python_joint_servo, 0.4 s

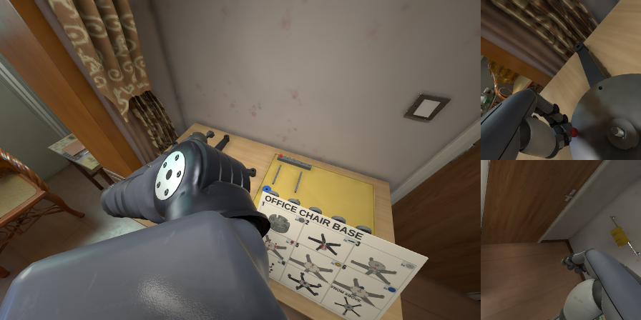R joints -3 124 18 122 101 -55 45, 462 -312 498, 0 0 -100, 100 0 0, 96, tips 15 -12 123, 21 106 124, 4 106 125, -13 107 122, -28 104 102. L joints -48 27 54 96 14 -89 88, 3 681 83, -12 -9 -99, 64 -77 -1, 0, tips 15 -38 124, 24 -51 125, 6 -52 125, -10 -40 66, -22 -39 60. Torso joints 827. Base. Head 72 48. Camera 75 75 736, 21 63 -74, 95 -32 0
right.servo_j([-0.048, 2.161, 0.320, 2.123, 1.756, -0.963, 0.792])
right.gripper.move(0.096)
right.move_thumb(0.015, -0.012, 0.123)
right.move_index(0.021, 0.106, 0.124)
right.move_middle(0.004, 0.106, 0.125)
right.move_ring(-0.013, 0.107, 0.122)
right.move_little(-0.028, 0.104, 0.102)
left.servo_j([-0.844, 0.478, 0.943, 1.679, 0.253, -1.562, 1.530])
left.gripper.move(0.000)
left.move_thumb(0.015, -0.038, 0.124)
left.move_index(0.024, -0.051, 0.125)
left.move_middle(0.006, -0.052, 0.125)
left.move_ring(-0.010, -0.040, 0.066)
left.move_little(-0.022, -0.039, 0.060)
torso.move(0.827)
base.move(0.000, 0.000, 0.000)
head.move(1.250, 0.838)

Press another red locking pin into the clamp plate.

left.servo_j([-0.833, 0.479, 0.932, 1.664, 0.245, -1.551, 1.534])
left.move_thumb(0.015, -0.049, 0.121)
left.move_index(0.023, -0.046, 0.124)
left.move_middle(0.005, -0.046, 0.123)
left.move_ring(-0.010, -0.040, 0.065)
left.move_little(-0.021, -0.039, 0.059)
